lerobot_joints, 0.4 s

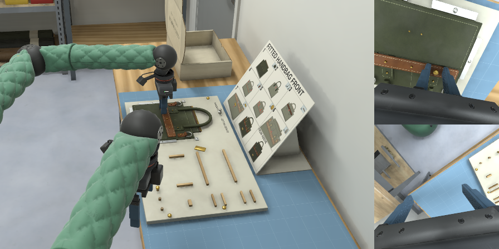R joints 109 23 -85 106 -70 97 -95, 637 74 248, 0 0 -100, 0 100 0, 110. L joints 129 100 -119 104 86 -101 27, 531 778 38, -1 0 -100, -37 93 0, 27. Torso joints 489. Base. Camera 865 -775 1101, -13 80 -58, 98 18 4
{"right_j1.pos": 109.2, "right_j2.pos": 23.1, "right_j3.pos": -84.9, "right_j4.pos": 106.2, "right_j5.pos": -69.6, "right_j6.pos": 96.6, "right_j7.pos": -94.8, "right_grip.pos": 100, "left_j1.pos": 128.6, "left_j2.pos": 100.0, "left_j3.pos": -118.7, "left_j4.pos": 104.0, "left_j5.pos": 85.8, "left_j6.pos": -100.7, "left_j7.pos": 27.0, "left_grip.pos": 24, "t1.pos": 489.1, "forward.pos": 0.0, "left.pos": 0.0, "turn_left.pos": 0.0}

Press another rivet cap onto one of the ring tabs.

{"right_j1.pos": 109.2, "right_j2.pos": 23.1, "right_j3.pos": -84.9, "right_j4.pos": 106.2, "right_j5.pos": -69.6, "right_j6.pos": 96.6, "right_j7.pos": -94.8, "right_grip.pos": 100, "left_j1.pos": 128.7, "left_j2.pos": 98.7, "left_j3.pos": -116.5, "left_j4.pos": 102.6, "left_j5.pos": 86.8, "left_j6.pos": -102.8, "left_j7.pos": 26.6, "left_grip.pos": 24, "t1.pos": 489.1, "forward.pos": 0.0, "left.pos": 0.0, "turn_left.pos": 0.0}
